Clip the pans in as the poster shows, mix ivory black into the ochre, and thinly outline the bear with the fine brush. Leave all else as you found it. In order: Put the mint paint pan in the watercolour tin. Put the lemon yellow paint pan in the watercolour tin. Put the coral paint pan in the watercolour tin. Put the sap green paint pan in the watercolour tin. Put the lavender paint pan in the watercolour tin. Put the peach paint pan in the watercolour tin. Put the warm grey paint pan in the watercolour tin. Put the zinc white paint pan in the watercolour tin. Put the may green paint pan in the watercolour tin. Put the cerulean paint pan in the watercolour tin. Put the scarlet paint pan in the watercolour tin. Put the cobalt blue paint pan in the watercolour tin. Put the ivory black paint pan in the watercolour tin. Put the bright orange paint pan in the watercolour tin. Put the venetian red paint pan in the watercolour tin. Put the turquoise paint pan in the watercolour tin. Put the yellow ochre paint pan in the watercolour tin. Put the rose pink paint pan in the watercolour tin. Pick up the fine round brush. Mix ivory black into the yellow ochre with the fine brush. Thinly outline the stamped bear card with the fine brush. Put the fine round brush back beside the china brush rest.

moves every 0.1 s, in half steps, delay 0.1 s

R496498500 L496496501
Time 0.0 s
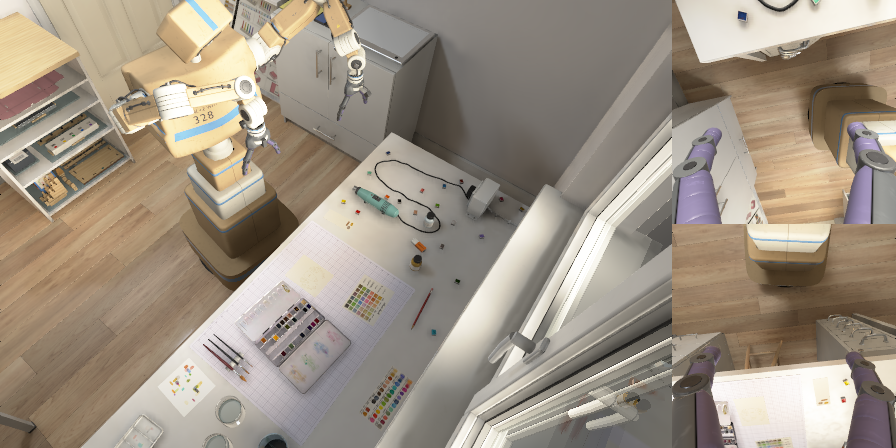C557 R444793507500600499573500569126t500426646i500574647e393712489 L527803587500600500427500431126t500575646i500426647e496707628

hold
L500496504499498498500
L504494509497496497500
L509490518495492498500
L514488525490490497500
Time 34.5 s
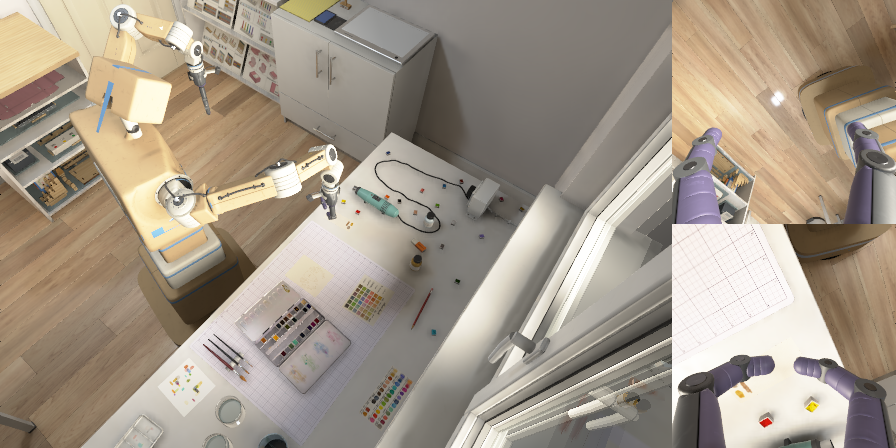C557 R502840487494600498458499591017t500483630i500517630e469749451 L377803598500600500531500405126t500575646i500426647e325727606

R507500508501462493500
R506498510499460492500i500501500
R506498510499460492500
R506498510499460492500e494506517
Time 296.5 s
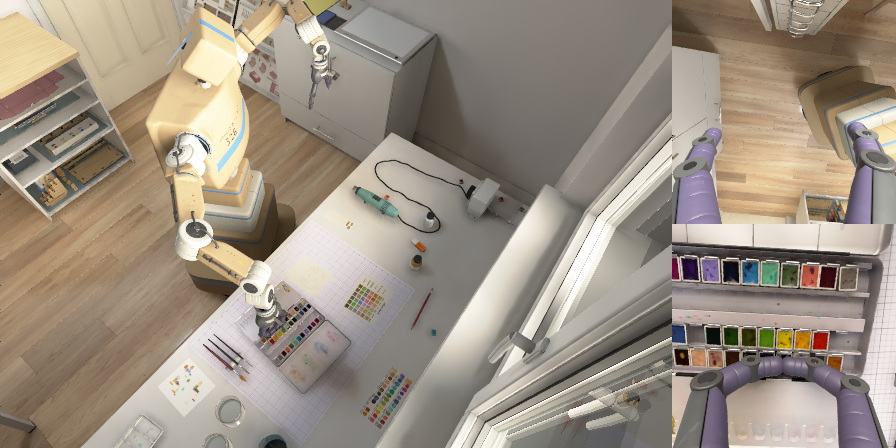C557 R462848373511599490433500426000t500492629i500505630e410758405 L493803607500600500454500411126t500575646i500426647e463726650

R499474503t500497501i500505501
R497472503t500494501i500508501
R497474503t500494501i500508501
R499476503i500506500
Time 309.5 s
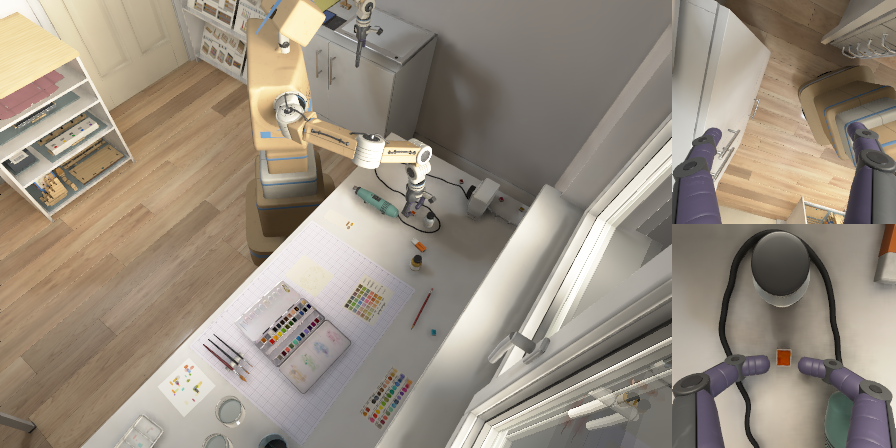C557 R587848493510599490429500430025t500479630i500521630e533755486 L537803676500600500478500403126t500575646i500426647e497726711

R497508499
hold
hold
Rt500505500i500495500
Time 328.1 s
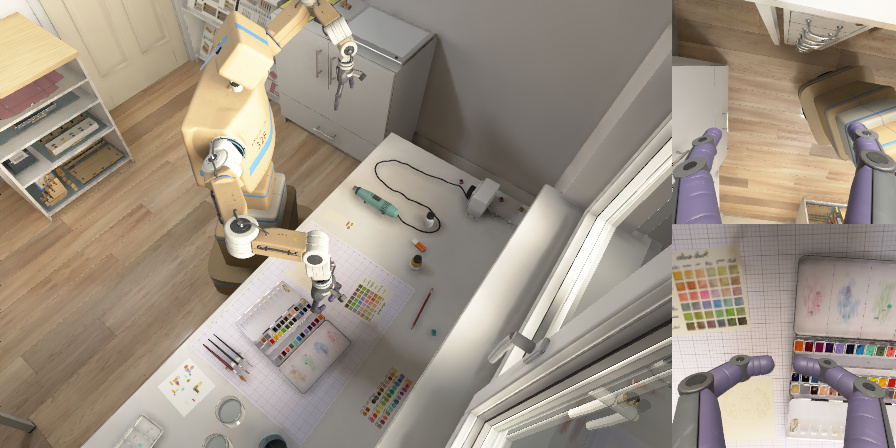C557 R508828390511599492435501424016t500483630i500516631e449750406 L518803608500600500458501409126t500575646i500426647e486726651

B525537568
B527539573
B527539572
R496496500 B524535565
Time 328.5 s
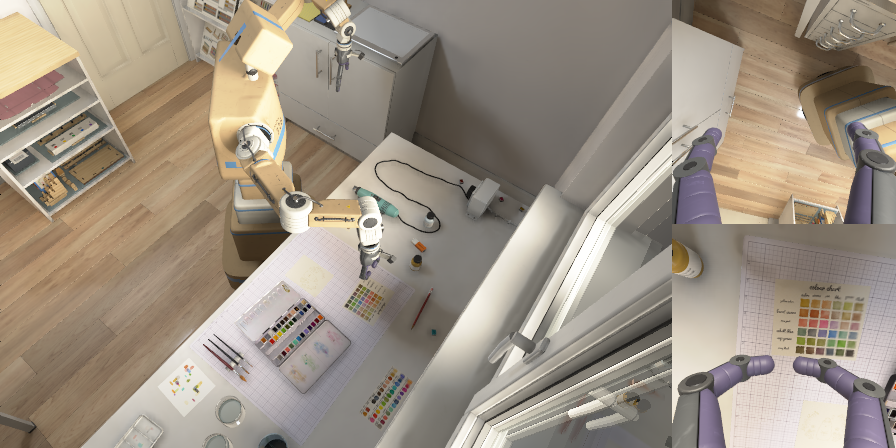C557 R546827423512599493450500413016t500483630i500516631e485750428 L516803640500600500476500403126t500575646i500426647e476726675

B521529554
B516521540
B509513524
B505506512
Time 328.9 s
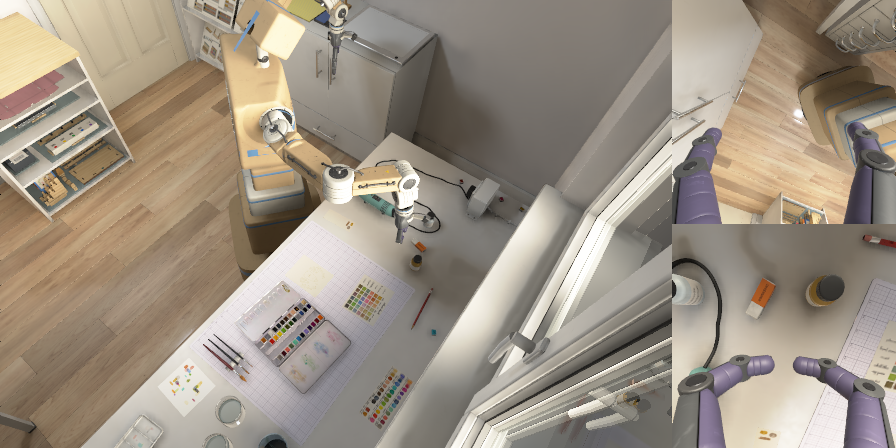C557 R572827456513599495464500407016t500483630i500516631e511751450 L509803666500600500491500400126t500575646i500426647e464726694

B509503514
B518505526
B526508540
B533510551
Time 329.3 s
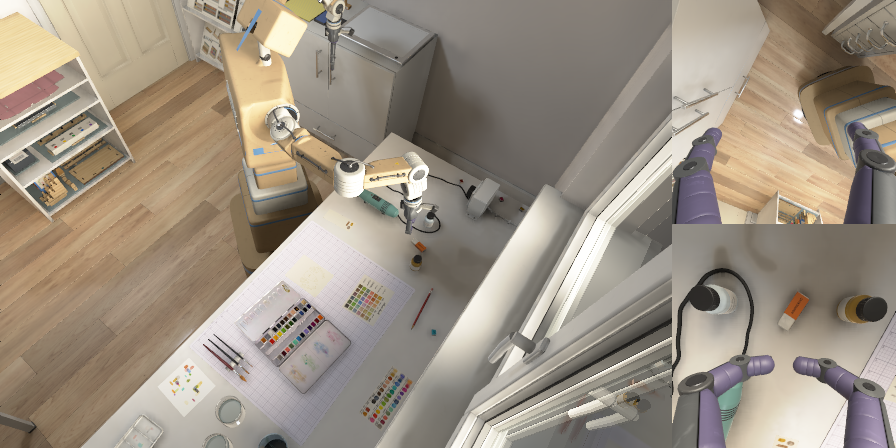C557 R581827466514599497469501405016t500483630i500516631e521751458 L507803671500600500497500400126t500575646i500426647e461726698

B539512561
B543514565
B543514567
B540513562
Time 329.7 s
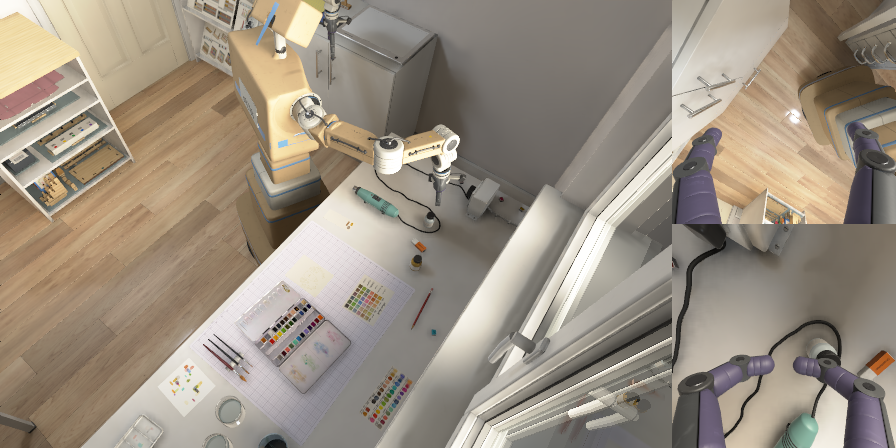C557 R610827500514599498485500401016t500483630i500516631e552750482 L503803691500600500513500401126t500575646i500426647e453726710

B536511555
B530509545
B522507534
B512504518
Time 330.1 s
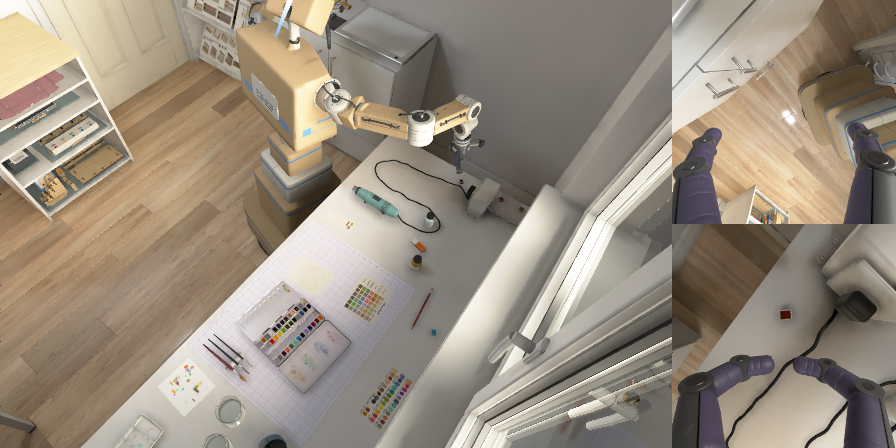C557 R634827540514599501502500400016t500483630i500516631e580751514 L496803710500600500530500404126t500575646i500426647e443726720

hold
hold
hold
hold
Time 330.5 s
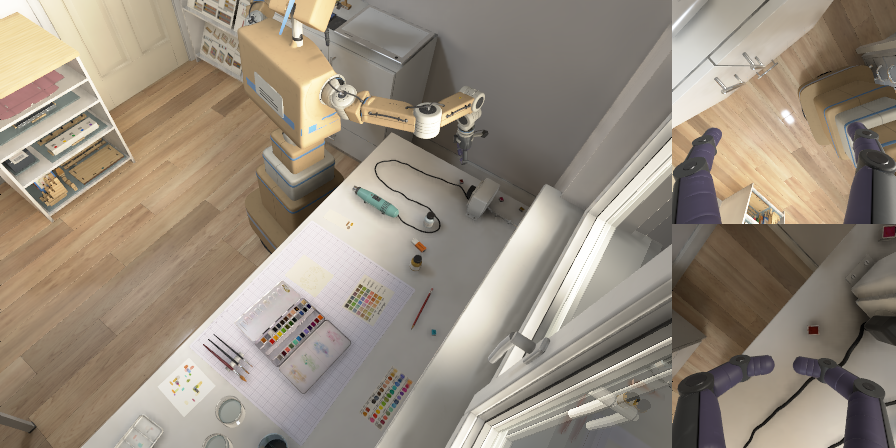C557 R636827545514599501504501400016t500483630i500516631e582751516 L494803712500600500532500405126t500575646i500426647e442726721

hold
hold
hold
R497498499503512501500
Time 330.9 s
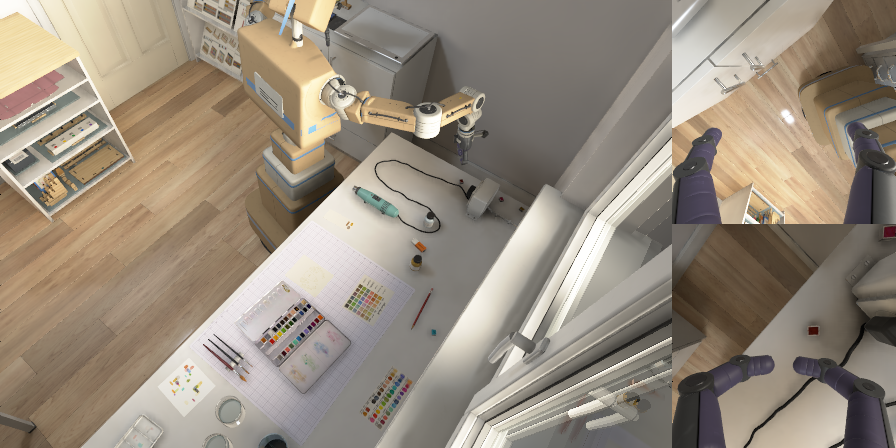C557 R636827545514599501504500400016t500483630i500516631e582751516 L495803713500600500532500405126t500575646i500426647e442726721

R499498498504526500500e503496507
R499500496507536501500
R499498496507538501500
R498500494507540501500
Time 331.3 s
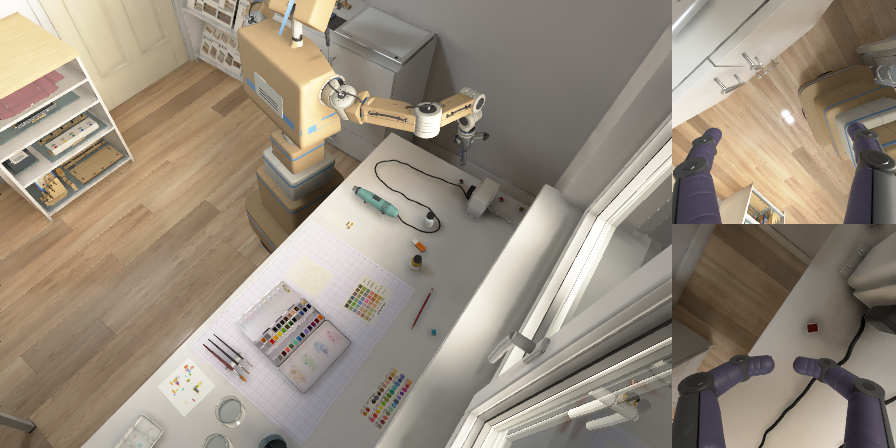C557 R636828545514599502490503401016t500483630i500516631e582750516 L495803712500600500531500405126t500575646i500426647e442726721

R499500496507538501500
R499500496508538503500
R499498496508540503500
R499498496505540502500
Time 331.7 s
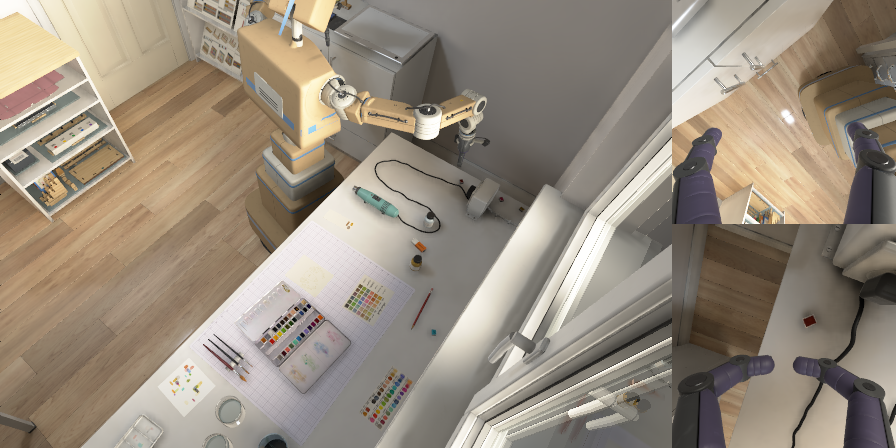C557 R636828544512599503462508408016t500483630i500516631e582751516 L495803712500600500531500405126t500575646i500426647e442726721

R499500496505538502500i500501500e502498506
R499500496508538503500
R499500496508540503500
R499500496506540504500
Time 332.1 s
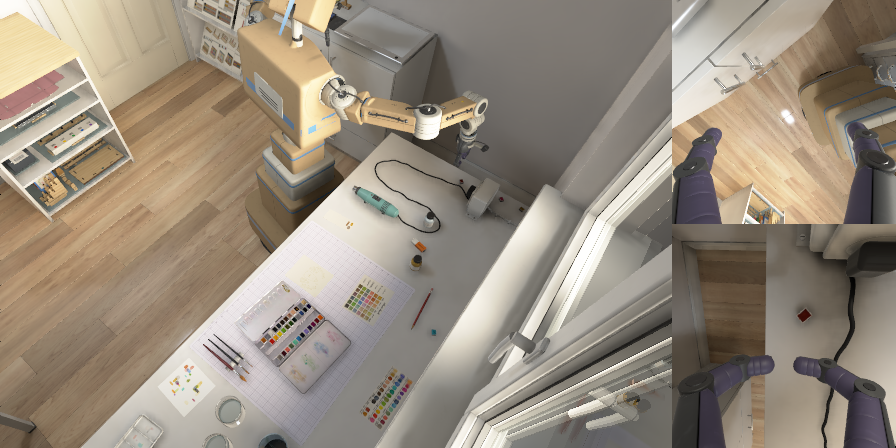C557 R637829543511599505438511423017t500483630i500517631e582751516 L495803712500600500531500405126t500575646i500426647e442726721

R499500496506538504500
R499498496505538502500
R499498496505540502500t500499500e501498502
R498500494506540504500
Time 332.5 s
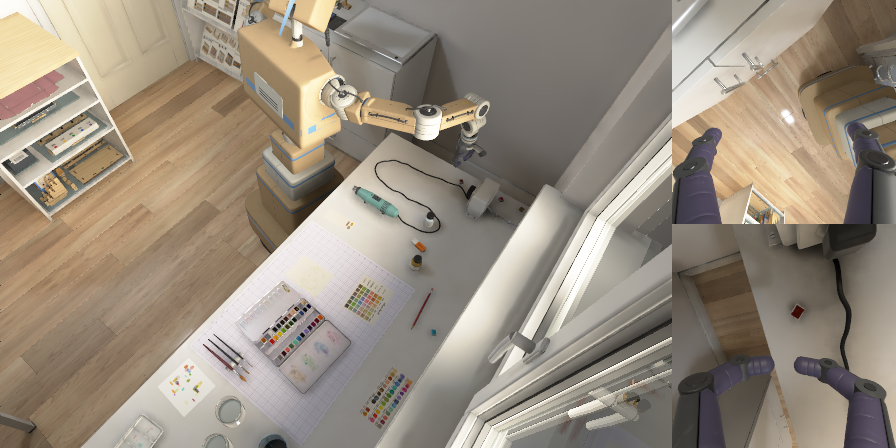C557 R637830542510599506418512443017t500483630i500517631e582752516 L495803712500600500531500405126t500575646i500426647e442726721

R499500496506540504500
R499500496506538504500
R499500496506538504500
R499500496506540504500
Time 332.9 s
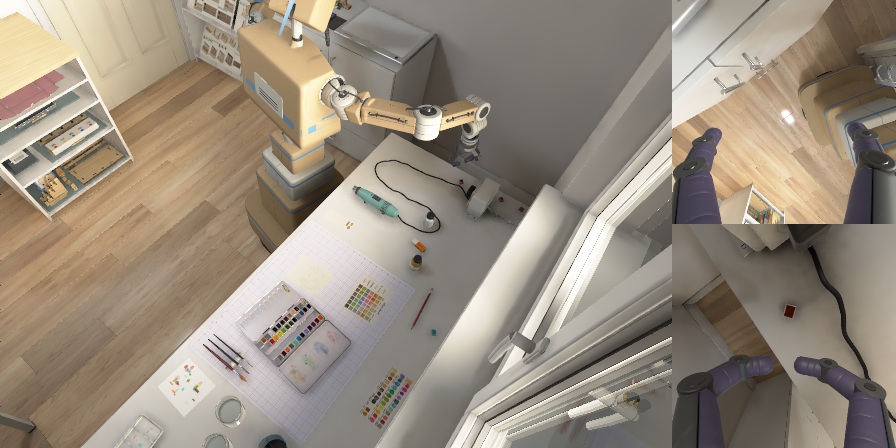C557 R637830541509599508406511469018t500482630i500517631e582753516 L495803712500600500531500405126t500575646i500426647e442726721

R499500496506538504500i500501499
R500498496506538504500
R499500496505538507500i500501500e504490511
R499500496505540507500
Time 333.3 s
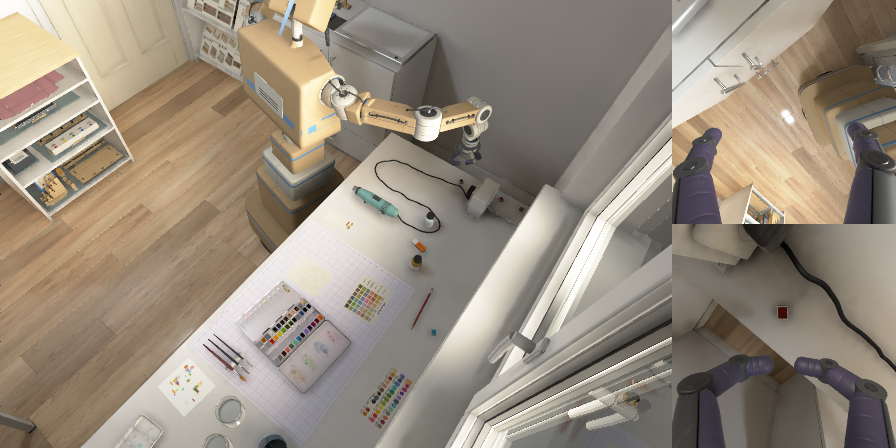C557 R638831541508599510400509497019t500482630i500517630e582754516 L495803712500600500531500405126t500575646i500426647e442726721

R499498496504540505500
R498500494504540505500
R498500494504540505500t500499500
R499500496504538505500
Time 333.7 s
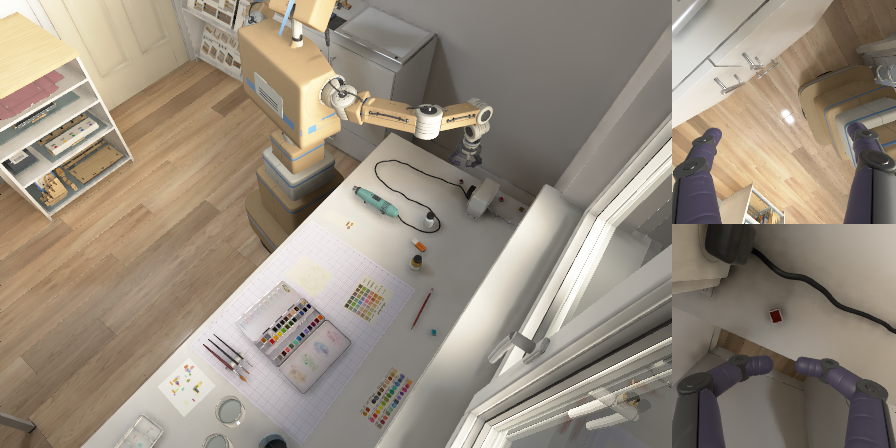C557 R638832540507599511403504526019t500482630i500518631e583753517 L495803712500600500531500405126t500575646i500426647e442726721

R499500496505538507500
R499500496505538507500
R499500496505540507500
R499498496504540505500
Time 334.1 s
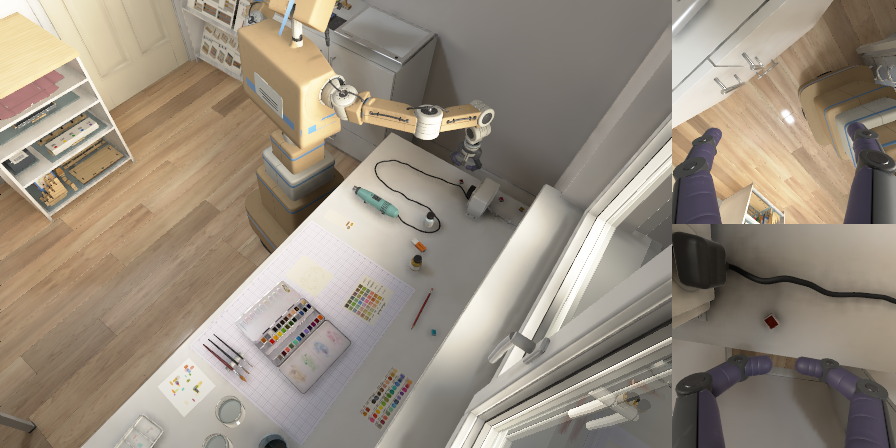C557 R638833539505599512414498551020t500481630i500518631e583754518 L495803712500600500531500405126t500575646i500426647e442726721

R499500496504536505500e502496506
R497498499503524503500
hold
R496496500
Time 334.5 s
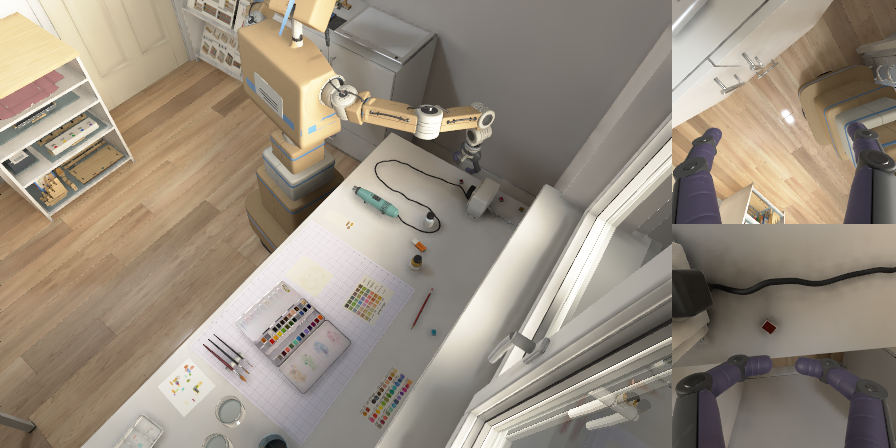C557 R639833538505599514429494570020t500481630i500518631e583754518 L495803712500600500531500405126t500575646i500426647e442726721

hold
R497496499500502500500i500501500
R497498499501516504500
R497500499502530506500
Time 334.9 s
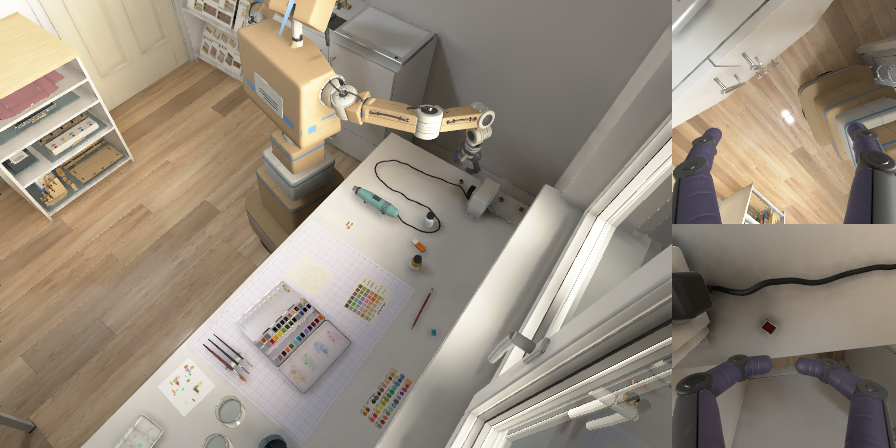C557 R639833538505599514431493572020t500481630i500518631e583754518 L495803712500600500531500405126t500575646i500426647e442726721

R499502496505538507500
R499500496505540507500
R499500496503538507500
R497500497503538507500t500499500
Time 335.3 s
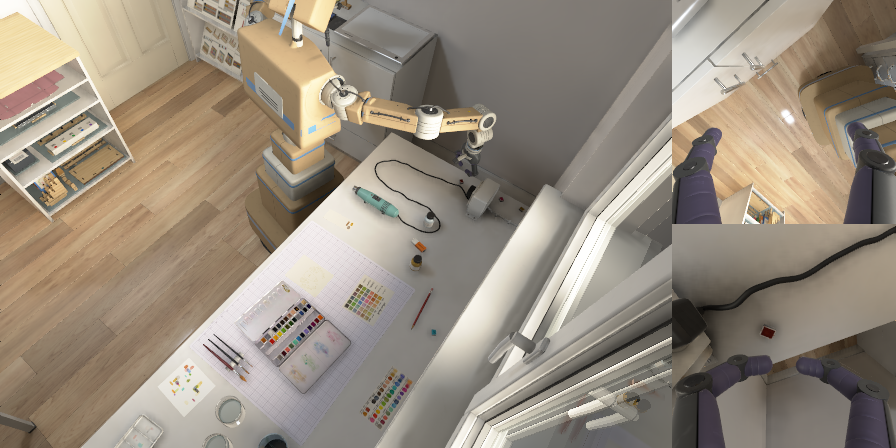C557 R639834537504599516452488587021t500481630i500519631e584755519 L495803712500600500531500405126t500575646i500426647e442726721

R497502497503538507500
R499502496503540507500
R499502496503540507500e503502514
R497500499503540507500
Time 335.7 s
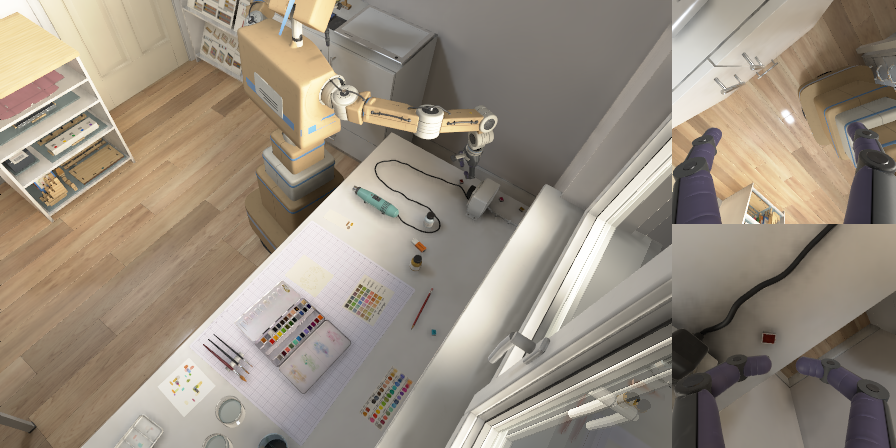C557 R639835537503599517479484596022t500480630i500519631e585756521 L495803712500600500531500405126t500575646i500426647e442726721

R497500497503538507500
R497502497504538509500i500501500e507500517
R499504496504540509500
R499502496503540507500
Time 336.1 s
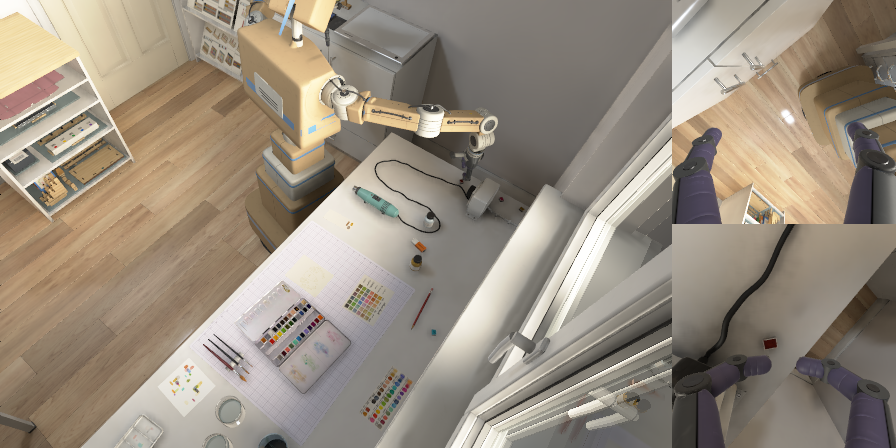C557 R640836536501598518507481598022t500480630i500519631e585756523 L495803712500600500531500405126t500575646i500426647e442726721

R497504497503540507500
R497502497504540509500
R497502497504538509500e506508519
R497504497501538508500t500499500
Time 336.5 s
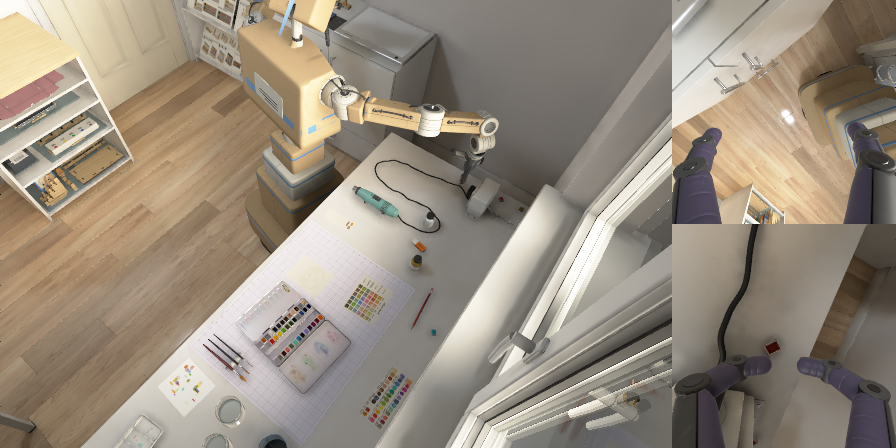C557 R640838536501598521536481591023t500480630i500520631e586758525 L495803712500600500531500405126t500575646i500426647e442726721

R497504497501538508500e505508513
R497504499502538510500e504506520
R497504499502538510500
R496504500502538510500
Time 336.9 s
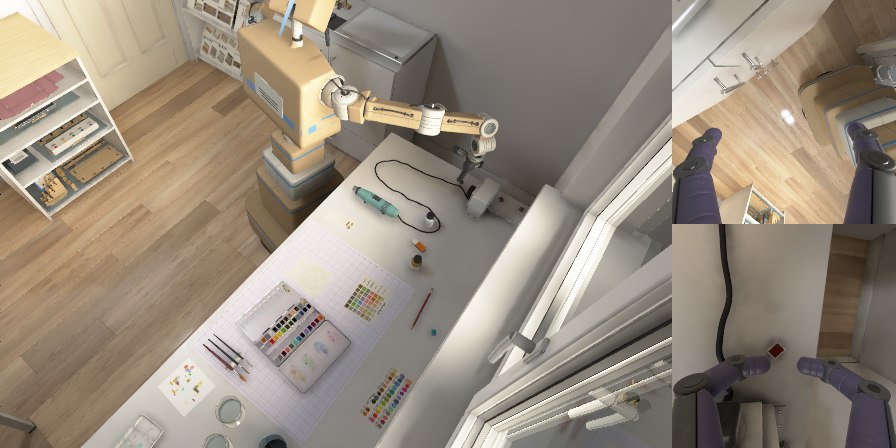C557 R640839535499598521561483578024t500479630i500520631e587759527 L495803712500600500531500405126t500575646i500426647e442726721

R496504500502538510500
R497506497502538510500i500501500
R497506497502538510500
R497506499502538510500
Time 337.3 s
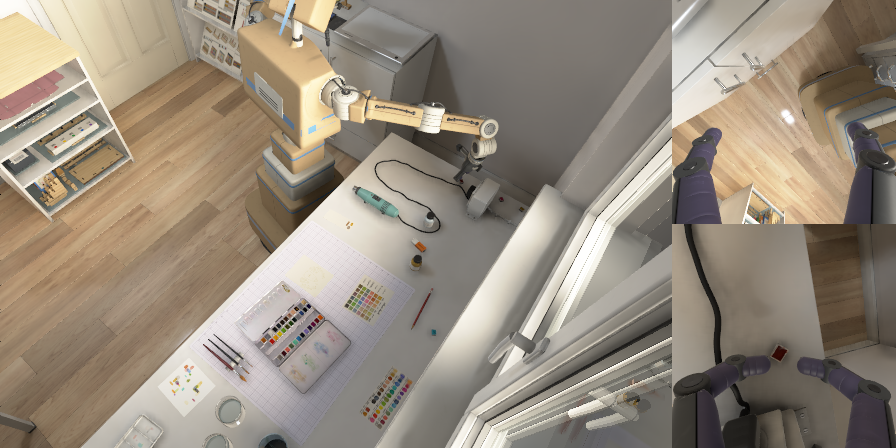C557 R640841534498597523580488558024t500479630i500520631e588762531 L495803712500600500531500405126t500575646i500426647e442726721

R496508500502540510500
R496508500502540510500
R496508500502538510500
R496508500500536511500t500499500
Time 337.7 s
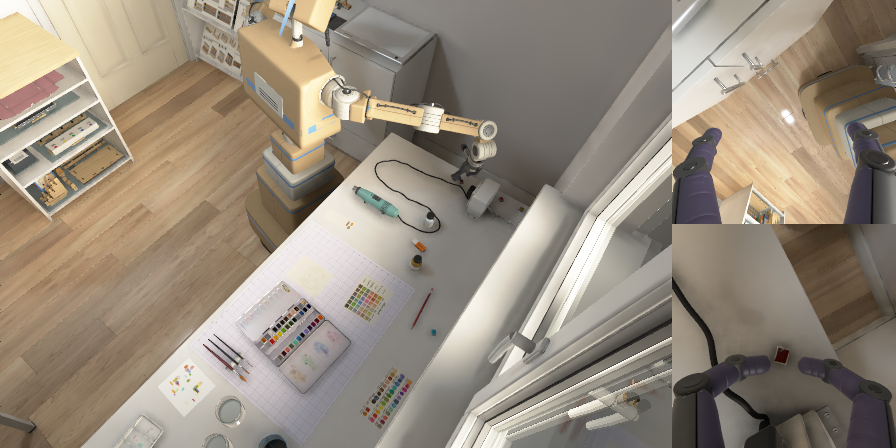C557 R641843534498597525594494533025t500479630i500521631e589765534 L495803712500600500531500405126t500575646i500426647e442726721

R496508500499534509500
R496506500500528506500
R496502500501516504500
hold
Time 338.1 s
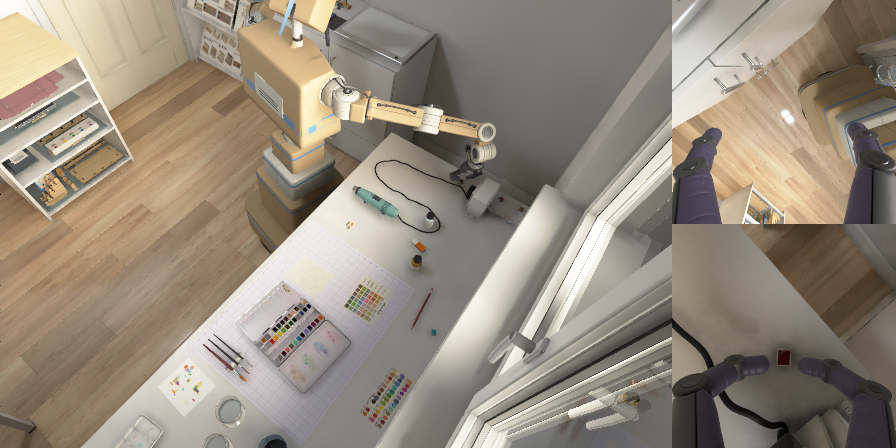C557 R641846534497597526599500511026t500478630i500521631e589768535 L495803712500600500531500405126t500575646i500426647e442726721

hold
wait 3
R495496504
hold
R494496502
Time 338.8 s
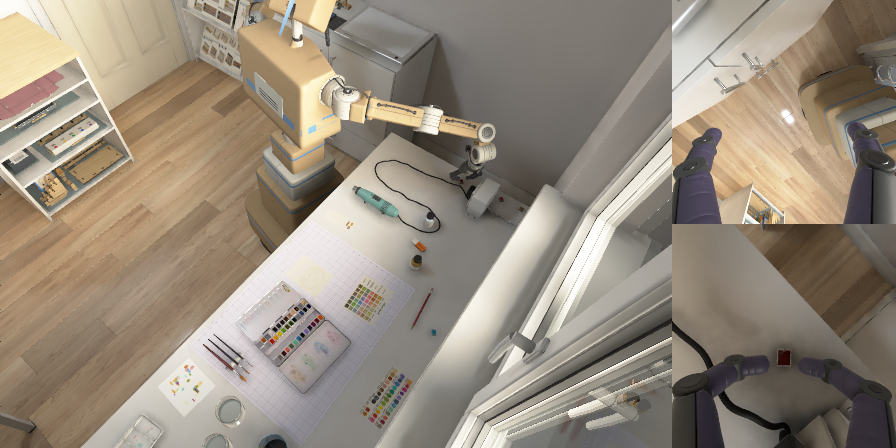C557 R641846535497596526599500511026t500478630i500521631e589768535 L495803712500600500531500405126t500575646i500426647e442726721

hold
hold
R494510500
R494522500500498500500
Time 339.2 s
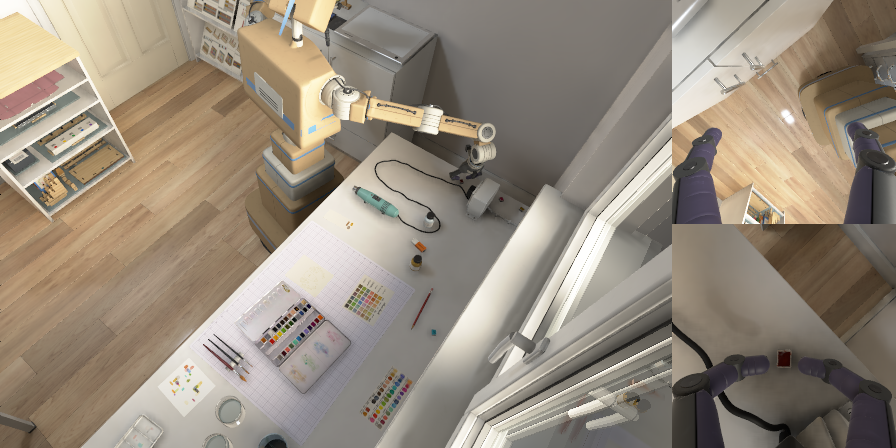C557 R640846535497596526599500511026t500478630i500521631e589768535 L495803712500600500531500405126t500575646i500426647e442726721

R496524500
R496518501
R496508501
hold
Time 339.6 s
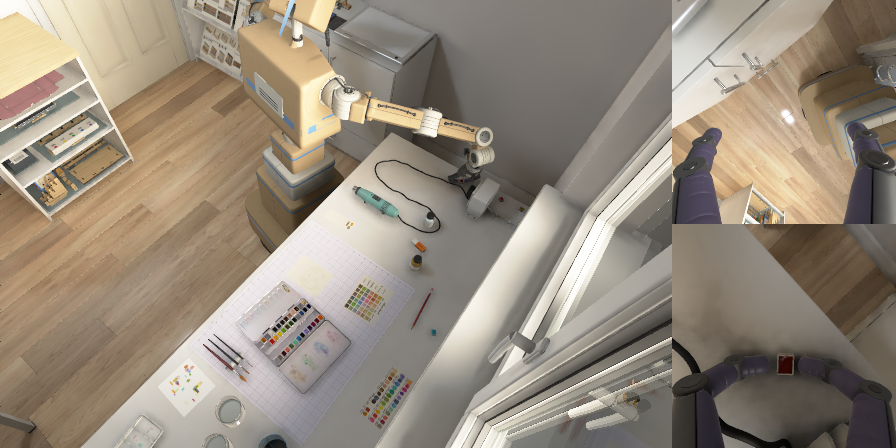C557 R640851535496596526599501512026t500478630i500521631e588771535 L495803712500600500531500405126t500575646i500426647e442726721

hold
Rt500505500i500495500
hold
Ri500495500
Rt500503500i500495500
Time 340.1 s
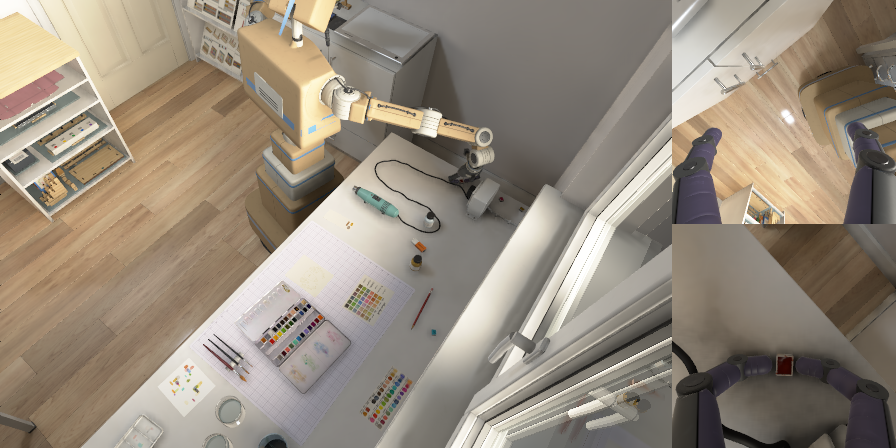C557 R640851535497596526599500512019t500482630i500517631e588771535 L495803712500600500531500405126t500575646i500426647e442726721

Ri500495500
Rt500503500i500495500
Rt500499500i500498499
Rt500499499
hold
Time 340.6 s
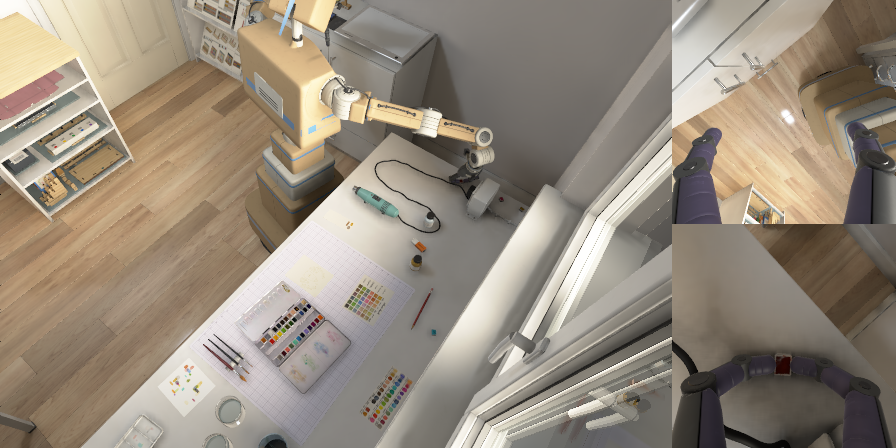C557 R640851535497596526599500512013t500484630i500513631e588771535 L495803712500600500531500405126t500575646i500426647e442726721

Rt500502499i500498499
hold
hold
R490474502500498500500
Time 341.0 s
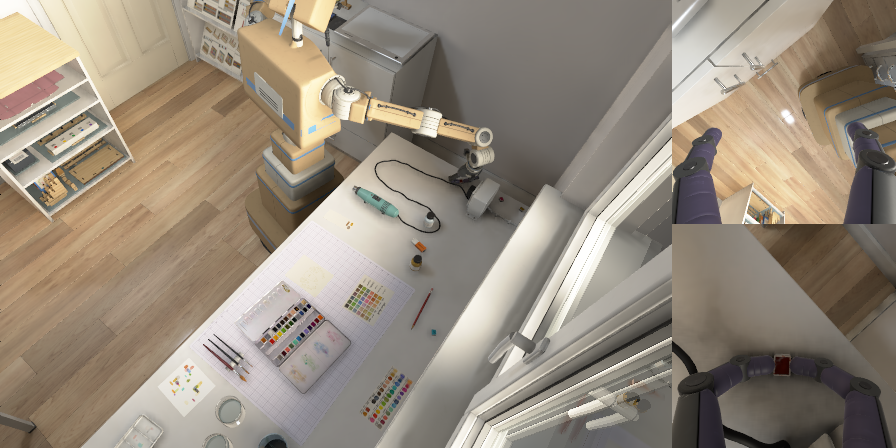C557 R640851535497596526599500512013t500484630i500513630e588771535 L495803712500600500531500405126t500575646i500426647e442726721

R482454503502498499500e502468488
R467458504504496499500e497464465
R451478507503494503500e485476435
R447482506503490503500e471486406
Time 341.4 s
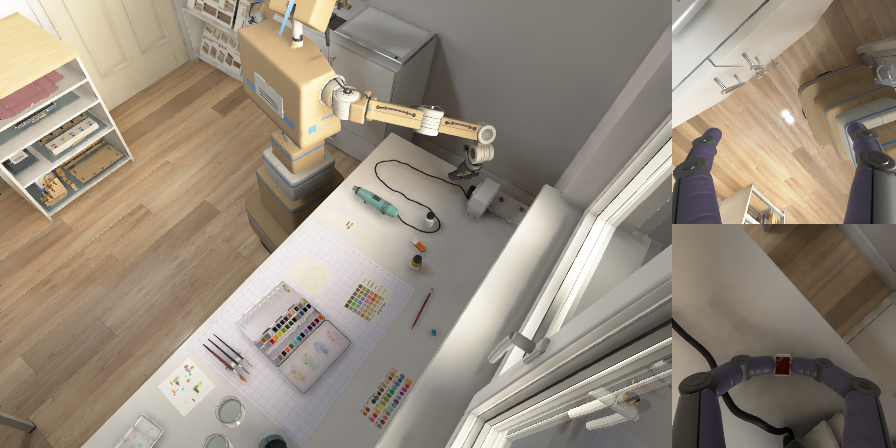C557 R638846535497596527599499513012t500484630i500513631e588766532 L495803712500600500531500405126t500575646i500426647e442726721

R450478505504490500500e463494403
R448476504506490500500e461494414
R425474506509486501500
R403470506510480498500
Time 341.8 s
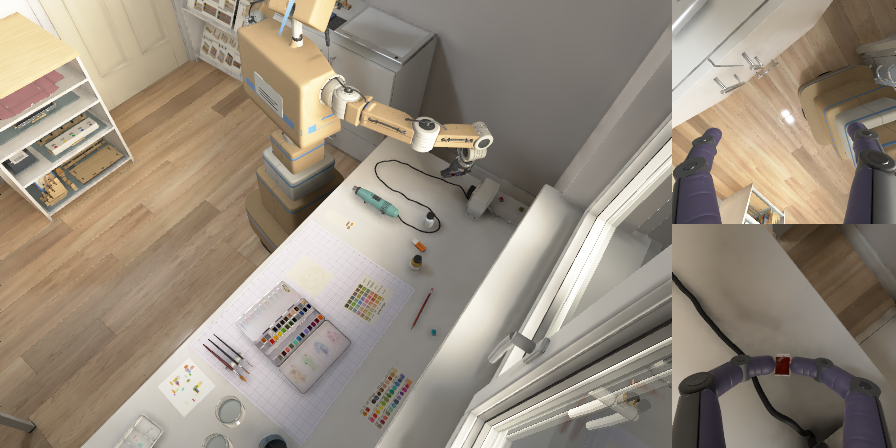C557 R629842536494595529598500520012t500484630i500513631e581764512 L495803712500600500531500405126t500575646i500426647e442726721

R400470493509472494500
R410474480507466491500
R430480470506464487500
R447486463502464484500
